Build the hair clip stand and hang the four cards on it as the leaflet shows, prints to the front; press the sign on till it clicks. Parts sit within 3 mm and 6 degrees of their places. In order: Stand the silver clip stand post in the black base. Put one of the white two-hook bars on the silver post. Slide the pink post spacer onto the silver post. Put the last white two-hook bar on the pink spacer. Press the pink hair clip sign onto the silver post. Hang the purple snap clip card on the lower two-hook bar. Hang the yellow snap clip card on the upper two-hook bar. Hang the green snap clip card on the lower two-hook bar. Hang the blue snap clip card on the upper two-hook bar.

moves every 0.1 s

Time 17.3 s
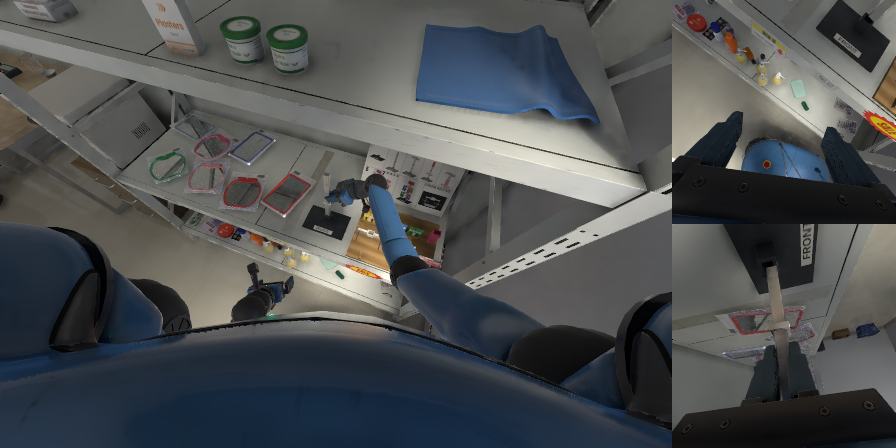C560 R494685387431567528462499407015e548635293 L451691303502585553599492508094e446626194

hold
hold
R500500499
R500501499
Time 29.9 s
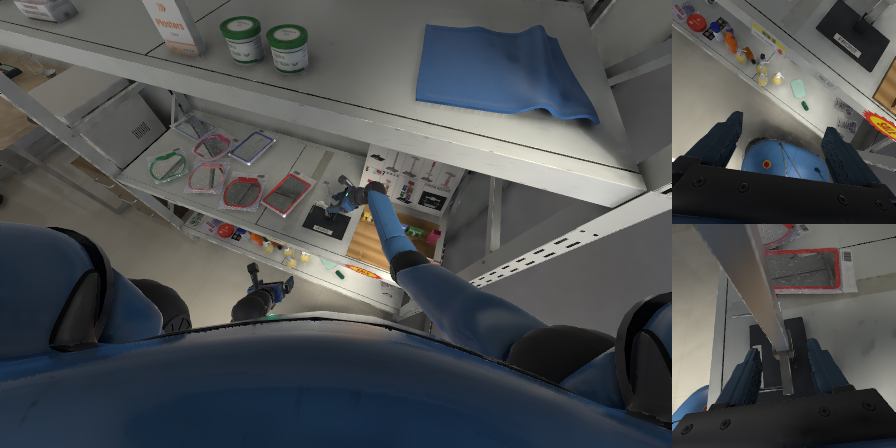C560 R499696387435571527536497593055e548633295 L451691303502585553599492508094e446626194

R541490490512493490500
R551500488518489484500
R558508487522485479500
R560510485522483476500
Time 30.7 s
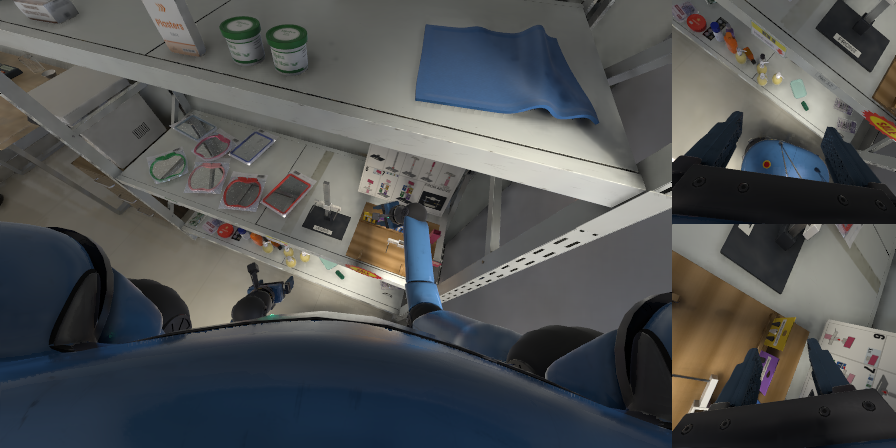C560 R549698373471582550472443577055e558647266 L451691303502585553599492508094e446626194

R562501484511484471500
R563501485509484470500
R562501484507484470500
R562501483504484470500
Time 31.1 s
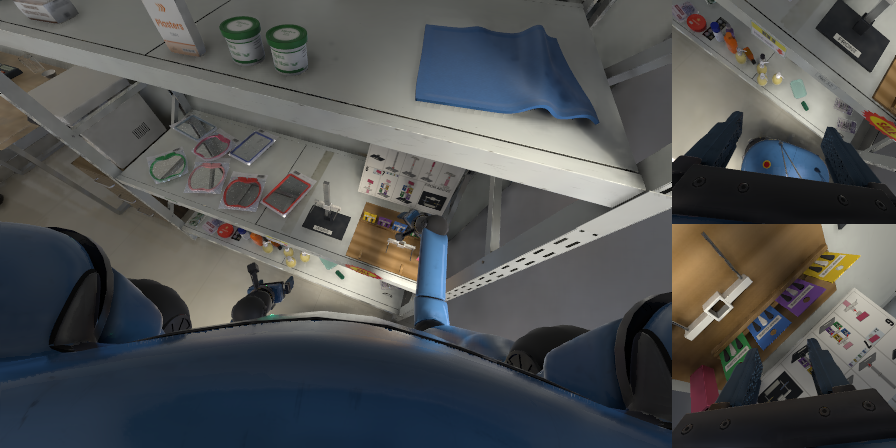C560 R576698365495583556432457559055e559649256 L451691303502585553599492508094e446626194

R562501482502485470500
R559501481499485471500
R554501481497486473500
R542501484497490479500
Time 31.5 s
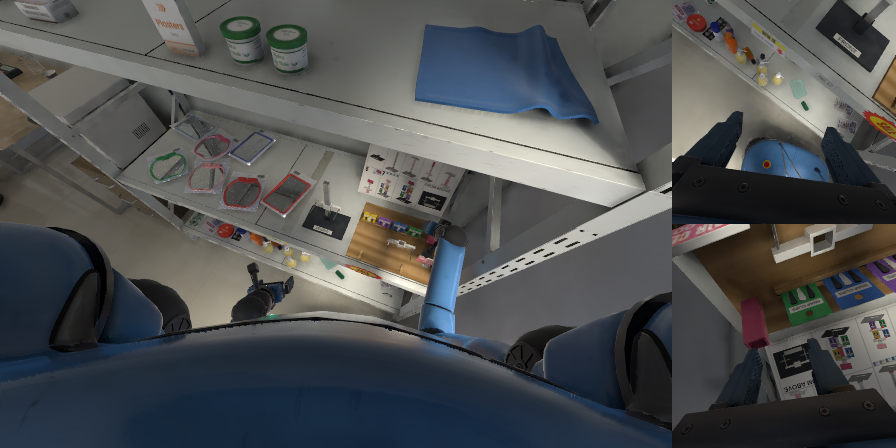C560 R601698357517582555410490542055e559650251 L451691303502585553599492508094e446626194

R528501490497493486500
R514500495498496493500
R504500499
hold
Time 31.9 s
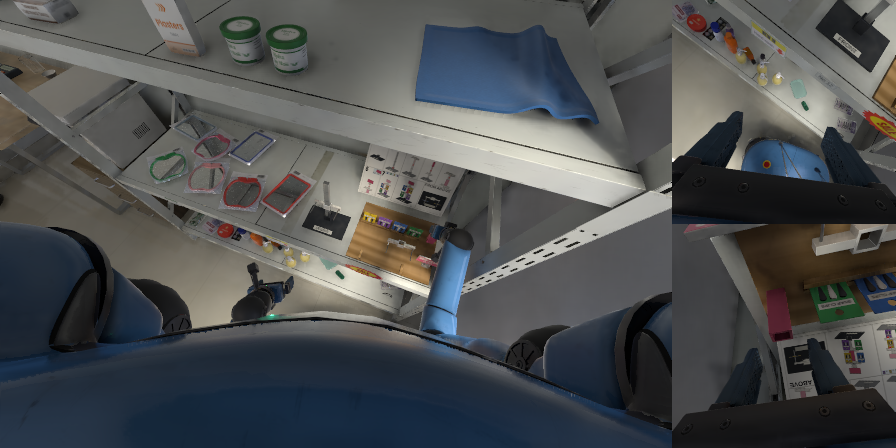C560 R606698355521581555407500537055e559650250 L451691303502585553599492508094e446626194

hold
R502509502
R503518505
R503520506
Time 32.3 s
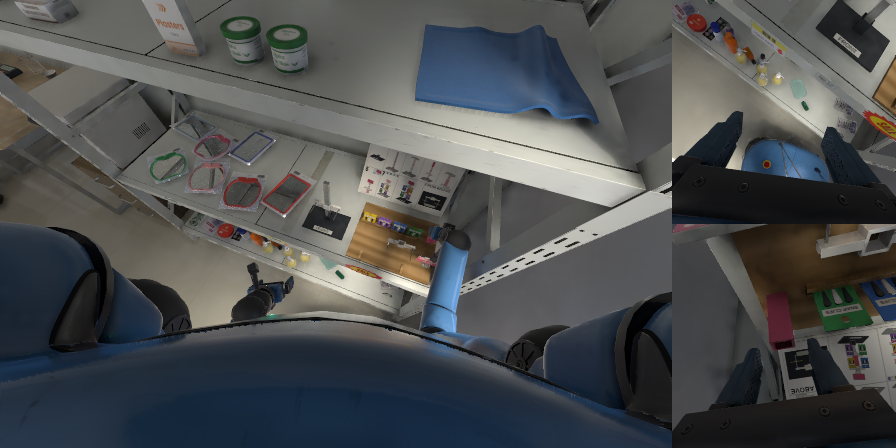C560 R607703356522581555407500537055e560650252 L451691303502585553599492508094e446626194

R503519505
R502517503
R501512502
R500506501
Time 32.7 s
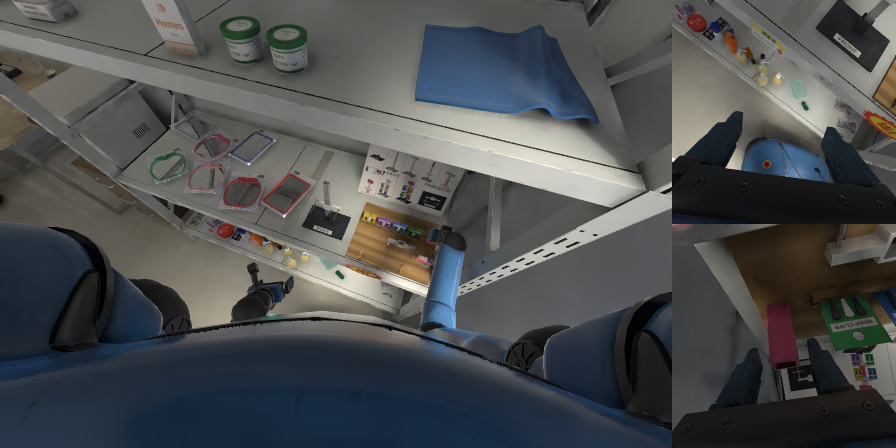C560 R608710358522581555407500537055e561649254 L451691303502585553599492508094e446626194

hold
hold
R500500499500500499460
R500500499500500499460
R500500500500500500460
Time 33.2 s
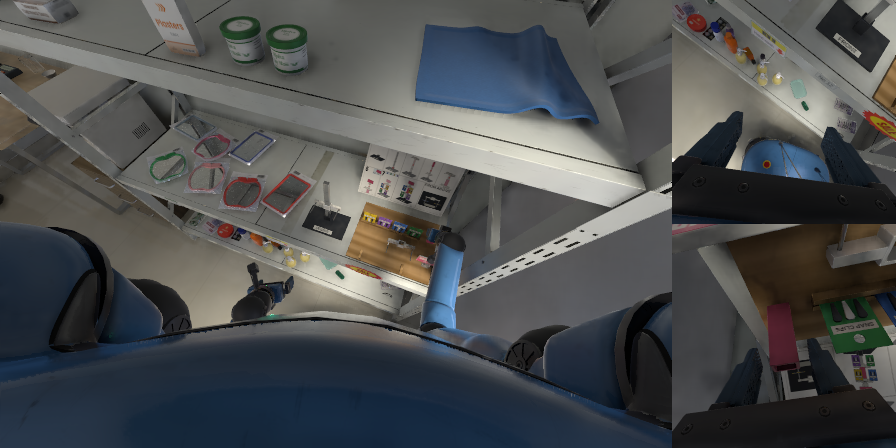C560 R608710357522581555407500537055e561649254 L451691303502585553599492508094e446626194

hold
R500500500500500500460
R500500500500500500469
hold
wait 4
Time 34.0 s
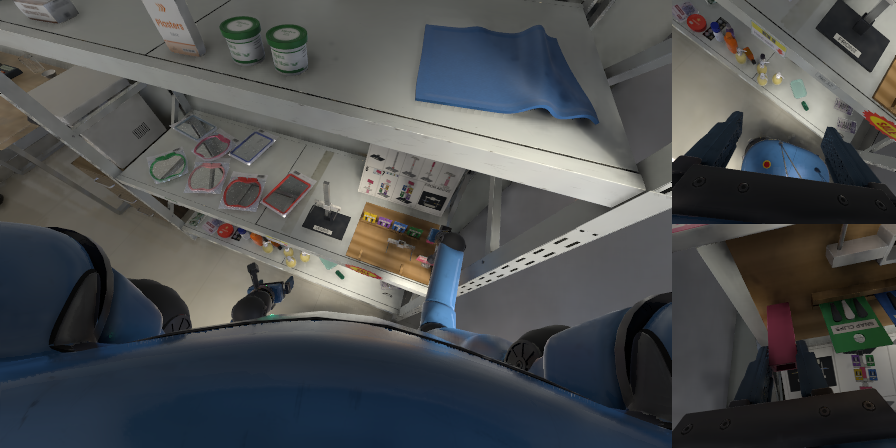C560 R608710358522581555407500537030e561649254 L451691303502585553599492508094e446626194

R499487501
R497475503500499500500
R488468512499498500500
R476466522498497500500
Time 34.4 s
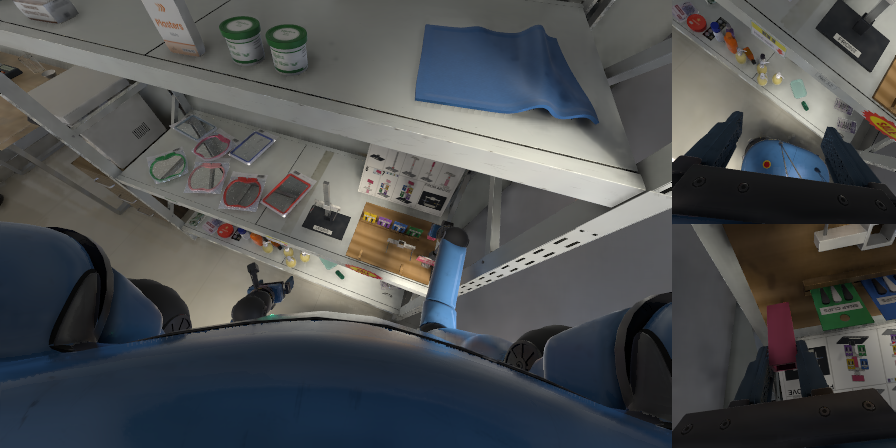C560 R605701360521581554407500536030e560649255 L451691303502585553599492508094e446626194

R466467529497496500500
R459470531497496500500
R455470530497497499500
R453470527498497499500
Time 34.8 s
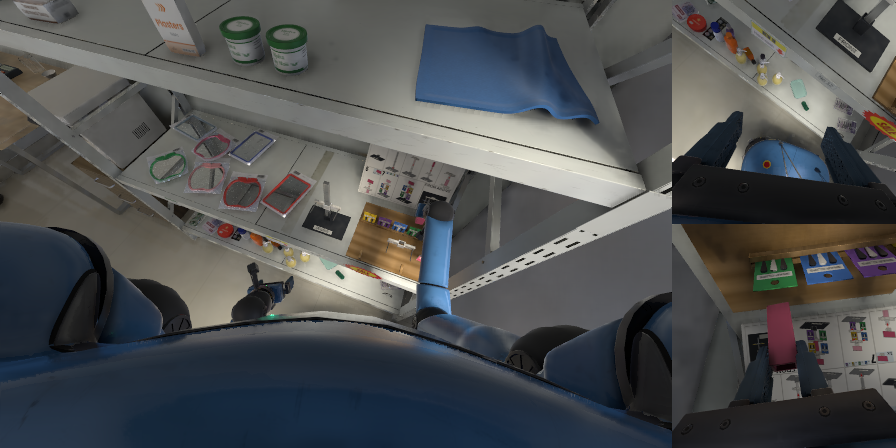C560 R588687373519583552405503531030e560647265 L451691303502585553599492508094e446626194

R451469523498498500500
R451468519499498500500
R450468516499499499500
R448468514
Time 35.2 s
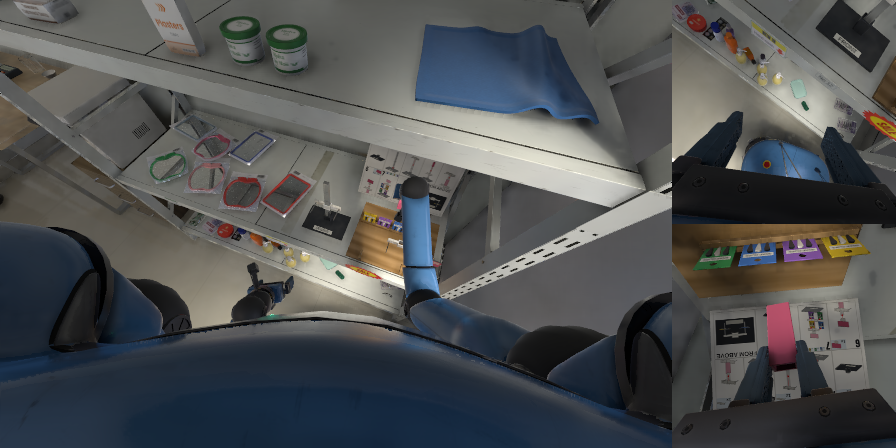C560 R566673382519584550404505529030e555644275 L451691303502585553599492508094e446626194

R448468511
R447469508500501500500
R446470506501501500500
R446470504501501501500
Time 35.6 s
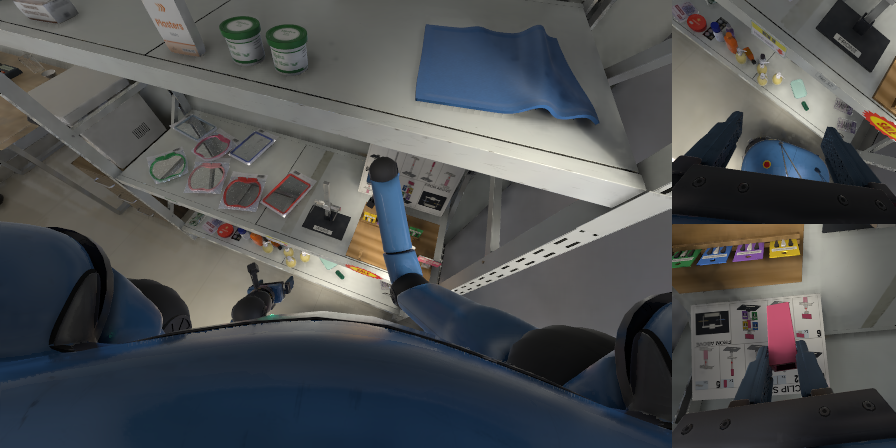C560 R542660386520584551405505530030e547640284 L451691303502585553599492508094e446626194

R446471501501502501500
R445472500502503501500
R443475502502503501500
R442479503502502501500
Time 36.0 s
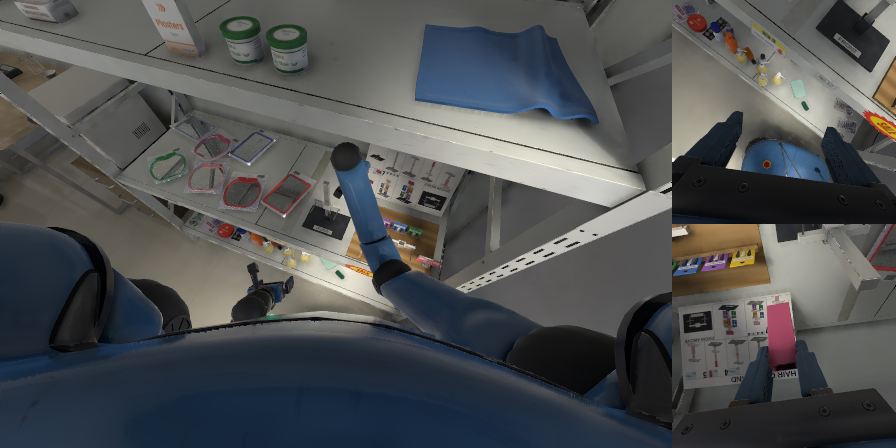C560 R517647387521583552406503534030e534634291 L451691303502585553599492508094e446626194

R444483503503502501500
R448487503503502501500
R462495501502501501500
R478503500502501501500
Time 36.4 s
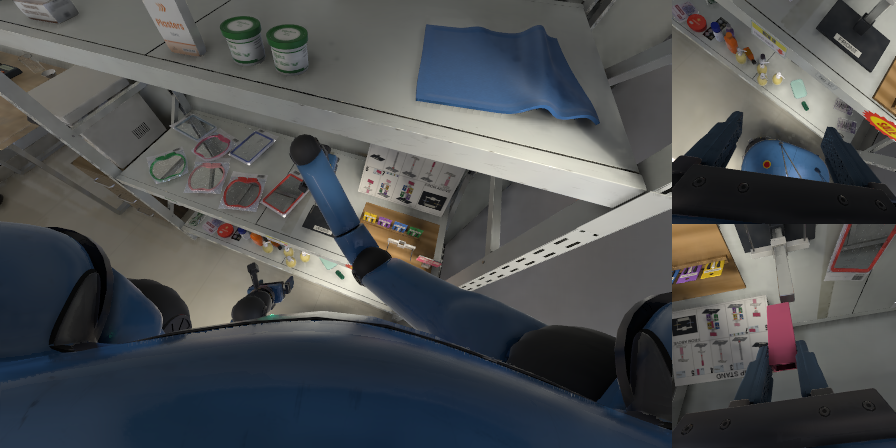C560 R496642388522581554407501537030e523626295 L451691303502585553599492508094e446626194

R490505500
hold
hold
hold
